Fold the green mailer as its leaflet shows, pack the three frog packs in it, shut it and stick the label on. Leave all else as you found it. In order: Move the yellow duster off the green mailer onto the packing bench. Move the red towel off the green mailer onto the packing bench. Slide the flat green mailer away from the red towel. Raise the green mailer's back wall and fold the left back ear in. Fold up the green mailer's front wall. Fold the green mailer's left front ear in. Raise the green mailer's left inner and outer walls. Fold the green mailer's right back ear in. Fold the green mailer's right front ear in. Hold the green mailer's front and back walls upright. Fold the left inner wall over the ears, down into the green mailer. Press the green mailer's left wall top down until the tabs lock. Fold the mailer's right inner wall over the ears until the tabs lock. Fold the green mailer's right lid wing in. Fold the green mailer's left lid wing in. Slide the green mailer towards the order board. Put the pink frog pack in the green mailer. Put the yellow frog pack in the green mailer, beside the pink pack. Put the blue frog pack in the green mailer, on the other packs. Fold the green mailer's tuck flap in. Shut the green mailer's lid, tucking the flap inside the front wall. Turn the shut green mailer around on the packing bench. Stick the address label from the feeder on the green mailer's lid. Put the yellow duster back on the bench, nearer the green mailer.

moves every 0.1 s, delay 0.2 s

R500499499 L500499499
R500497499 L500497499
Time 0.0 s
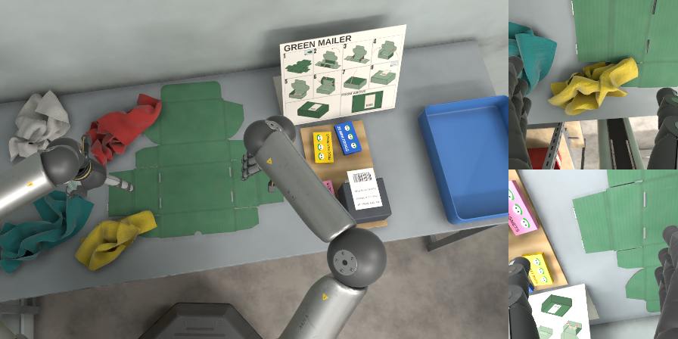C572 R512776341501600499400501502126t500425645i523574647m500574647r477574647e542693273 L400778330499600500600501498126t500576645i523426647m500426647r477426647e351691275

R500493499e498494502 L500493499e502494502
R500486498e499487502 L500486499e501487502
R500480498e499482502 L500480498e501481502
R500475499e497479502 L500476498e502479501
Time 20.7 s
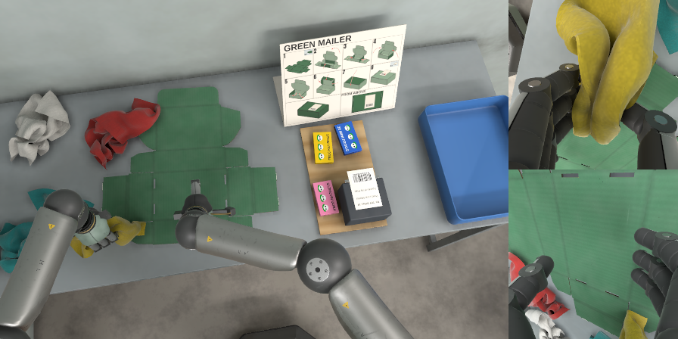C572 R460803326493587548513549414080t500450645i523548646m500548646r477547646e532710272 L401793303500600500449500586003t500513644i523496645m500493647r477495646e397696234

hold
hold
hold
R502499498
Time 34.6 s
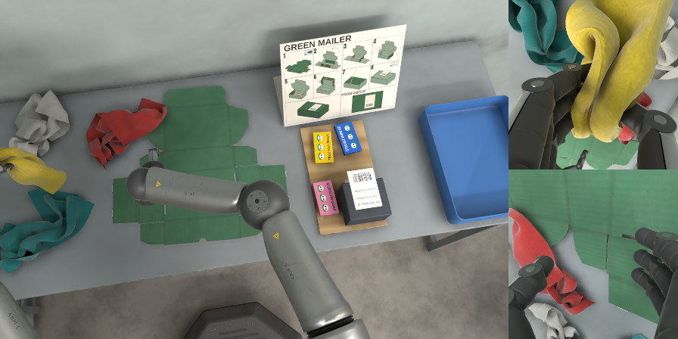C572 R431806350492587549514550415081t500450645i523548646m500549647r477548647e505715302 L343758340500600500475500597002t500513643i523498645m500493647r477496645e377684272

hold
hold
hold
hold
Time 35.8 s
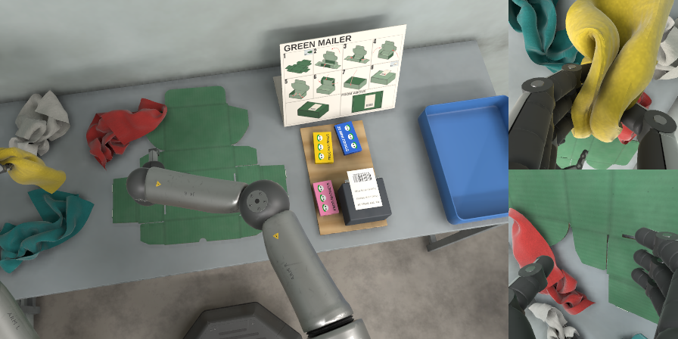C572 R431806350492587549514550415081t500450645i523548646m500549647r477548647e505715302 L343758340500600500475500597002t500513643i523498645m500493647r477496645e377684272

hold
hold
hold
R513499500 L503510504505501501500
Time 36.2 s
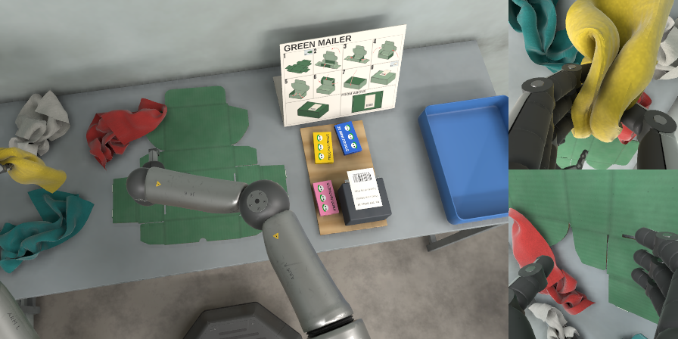C572 R431806350492587549514550415081t500450645i523548646m500549647r477548647e505715302 L343758340500600500475500597002t500513643i523498645m500493647r477496645e377684272

R524499501 L504519511511502503500
R528499502 L504521514514502503500
R528499501 L505520515515502503500
R529499502 L505522515515502503500
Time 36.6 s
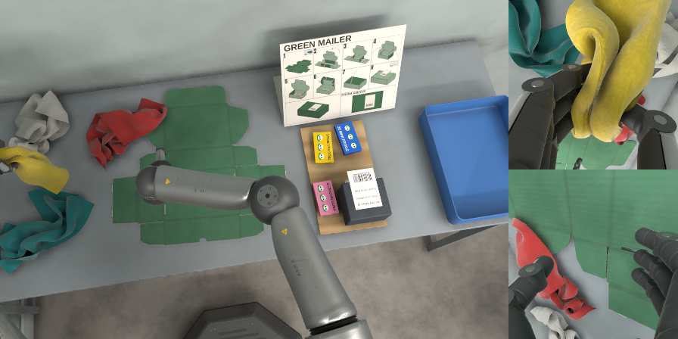C572 R438806351492587550514550415081t500450645i523548646m500549647r477548647e510714304 L344764344497599510477490597002t500513643i523498645m500493647r477496645e370684267

R529499502 L504523515514502503500e481521487
R532500501 L499531510509501502500e489525496
R534502500 L494539505
R535502500 L492542502
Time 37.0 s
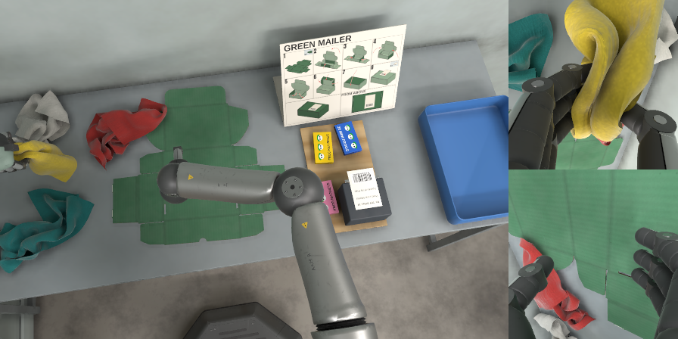C572 R450806352492587549514550415081t500450645i523548646m500549647r477548647e521713307 L345774351494596529481470594002t500513643i523498645m500493647r477496645e359690258

R534502499 L491541501
R522501499 L488538499
L486534497
L484533496
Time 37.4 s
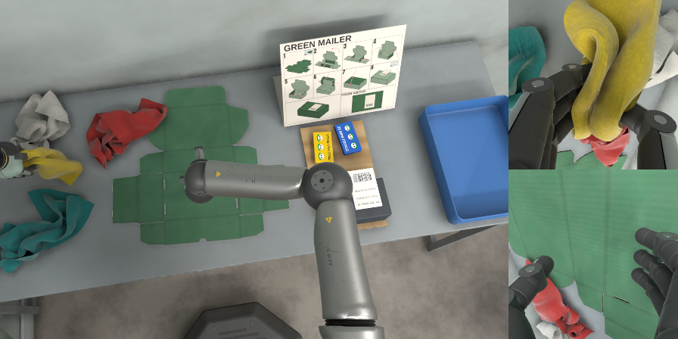C572 R464807352492587549514550415081t500450645i523548646m500549647r477548647e535712310 L341793353494595530481469593002t500513643i523498645m500493647r477496645e359700260

L484532496
R501499499 L489527497
L496520498
L499517498
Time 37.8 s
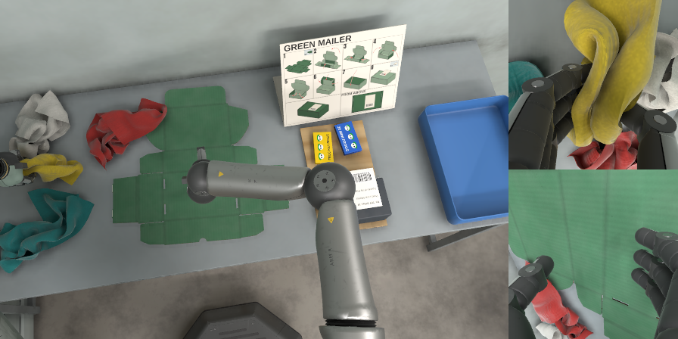C572 R464807352492587549514550414081t500450645i523548646m500549647r477548647e537712310 L334808352494595530481469593002t500513643i523498645m500493647r477496645e360710262

L498516498
L498509498
L500503498
hold
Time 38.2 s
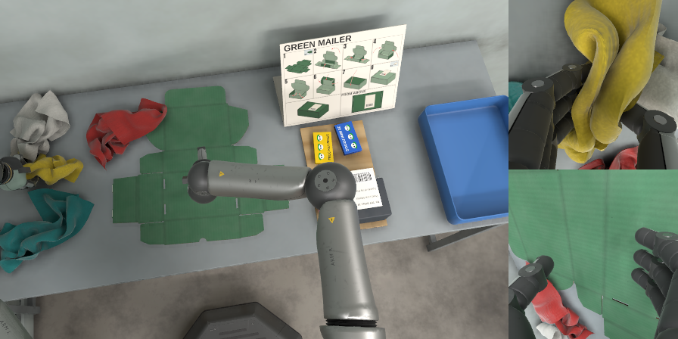C572 R464807352492587549514550414081t500450645i523548646m500549647r477548647e537712310 L332816352494595530481469593002t500513643i523498645m500493647r477496645e362716264

hold
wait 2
L501498499
L500498499
L500498498
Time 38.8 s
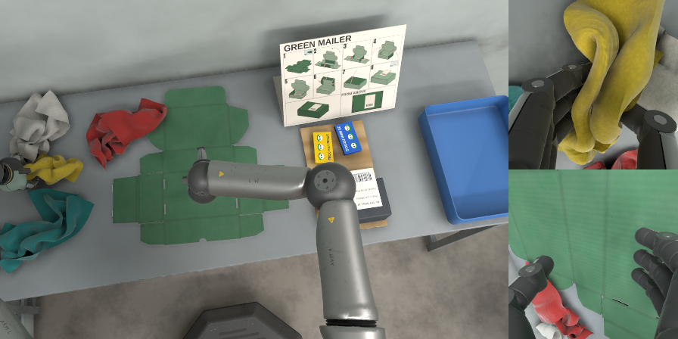C572 R464807352492587549514550414081t500450645i523548646m500549647r477548647e537712310 L332816352494595530481469593002t500513643i523498645m500493647r477496645e363717264

L501498498
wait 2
Lt500477487i500509495m500514493r500511494
Lt500492495i500495499m500501497r500497499
Lt500511501i500483501m500483500r500483501
Lt500520502i500479501m500483500r500477501
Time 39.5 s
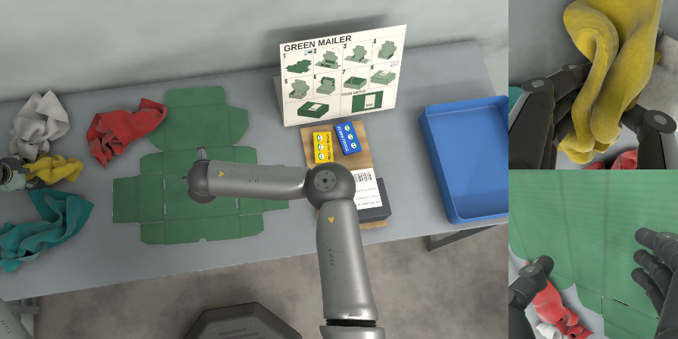C572 R464807352492587549514550414081t500450645i523548646m500549647r477548647e537712310 L332816352494595530481469593002t500513643i523498645m500493647r477496645e363717264

Lt500523502i500478501m500478500r500479501
Lt500514501i500484501m500487500r500485500
Lr500493500
Lt500502500
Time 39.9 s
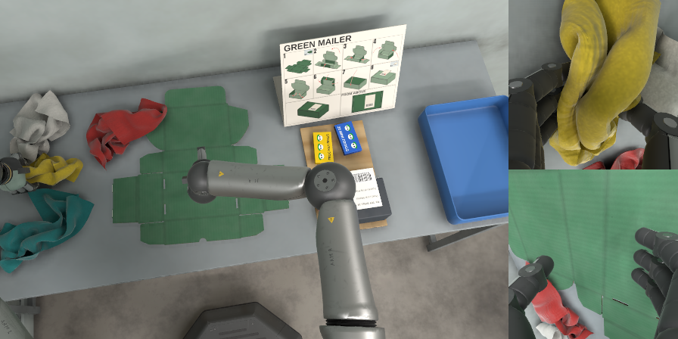C572 R464807352492587549514550414081t500450645i523548646m500549647r477548647e537712310 L332816352494595530481469593027t500523644i523481646m500479646r477479646e363717264

L502489498t500502500i500497500m500497500r500497500
L503469496t500505500i500494500m500494500r500494500
L509458498501500500500t500507500i500493500m500493500r500493500
L520464502504501501500
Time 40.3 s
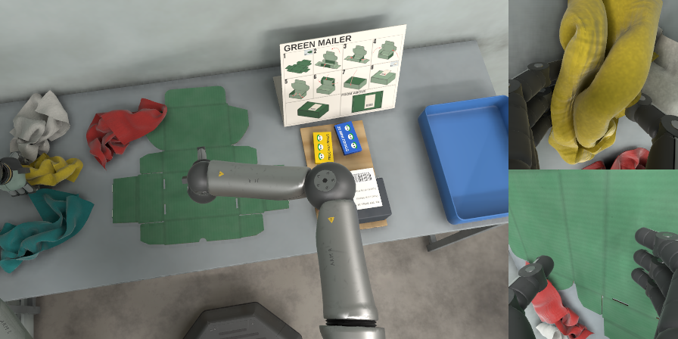C572 R464807352492587549514550414081t500450645i523548646m500549647r477548647e537712310 L332815352494595530481469593046t500533645i523469647m500469646r477469646e362716264

L528475507505502501500
L530478510506502501500
L531478511506501501500
L530478510506501501500
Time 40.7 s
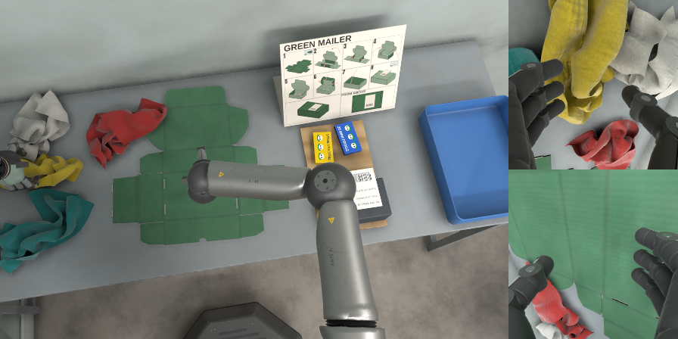C572 R464807352492587549514550414081t500450645i523548646m500549647r477548647e537712310 L337801353493594534482465592058t500539645i523463647m500463646r477463646e356706258

L525482508505501501500e502492502
L513490504
hold
hold
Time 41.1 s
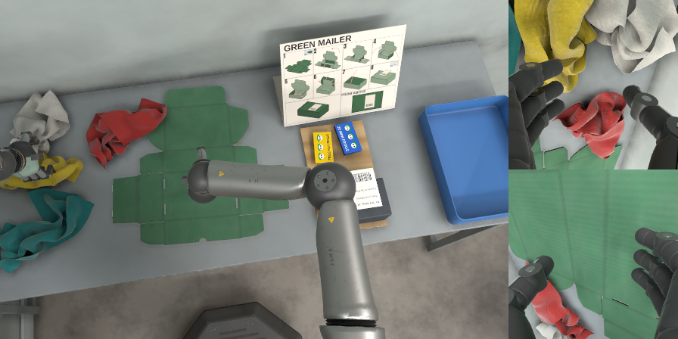C572 R464807352492587549514550414081t500450645i523548646m500549647r477548647e537712310 L351791358492590543485456589060t500540645i523462647m500462646r477462646e355702255

hold
hold
L515498512501501500500
L529497526503501500500
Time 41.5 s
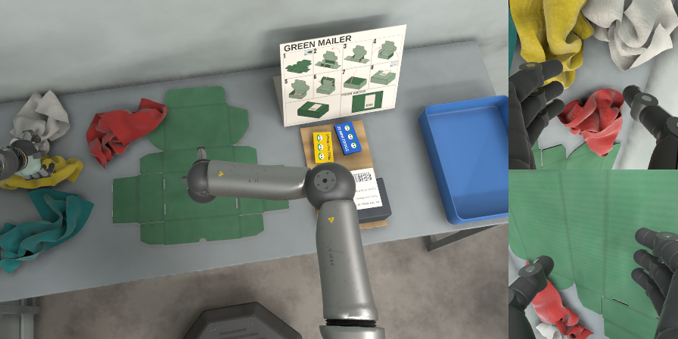C572 R464807352492587549514550414081t500450645i523548646m500549647r477548647e537712310 L351791358492590543485456589060t500540645i523462647m500462646r477462646e355702256

L535497532504500501500
L534498532504499501500
L534497532504500501500
L533498530503500501500
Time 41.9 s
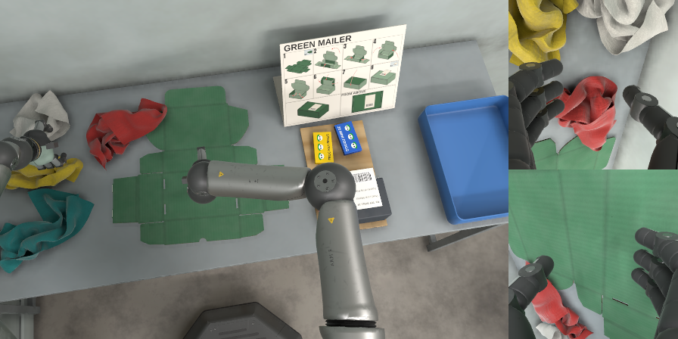C572 R464807352492587549514550414081t500450645i523548646m500549647r477548647e537712310 L359790366493589546486454587060t500540645i523462647m500462646r477462646e361703263

L534497531504500501500
L534498530504500501500
L534504526503500501500
L533510523503500500500
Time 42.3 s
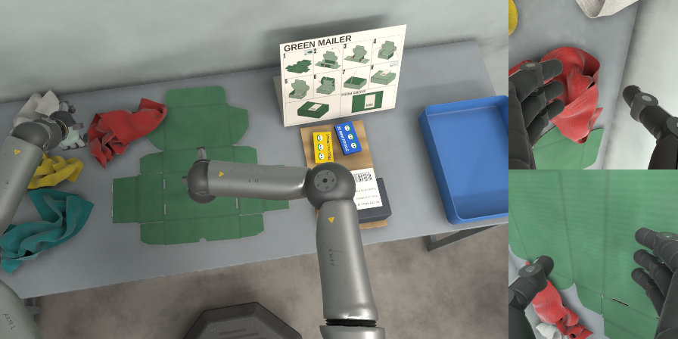C572 R464807352492587549514550414081t500450645i523548646m500549647r477548647e537712310 L375790382491586551486448585060t500540645i523462647m500462646r477462646e373705274

L533514521504500500500
L533514521504500501500
L533513520504500501500
R501500499 L530514518503500501500
